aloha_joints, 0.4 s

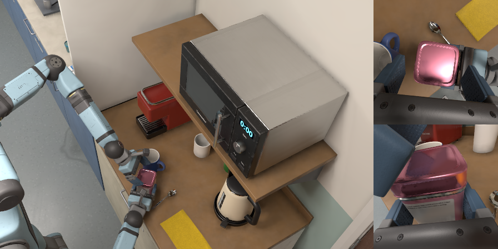R joints 18 13 -48 85 -134 3 -25, 597 35 58, 69 72 -9, 72 -69 0, 73. L joints 88 29 -120 104 -141 34 64, 594 57 138, 46 -44 -77, -69 -72 -1, 94. Torso joints 480. Camera 211 -802 1658, 35 51 -78, 86 -51 5
[1.528, 0.497, -2.086, 1.812, -2.466, 0.594, 1.111, 1.00, 0.313, 0.229, -0.845, 1.483, -2.330, 0.055, -0.430, 0.78, 0.480]

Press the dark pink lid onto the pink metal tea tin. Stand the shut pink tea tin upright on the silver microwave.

[1.610, 0.691, -2.122, 1.988, -2.448, 0.589, 1.049, 1.00, 0.273, 0.198, -0.750, 1.583, -2.443, 0.180, -0.371, 0.67, 0.480]
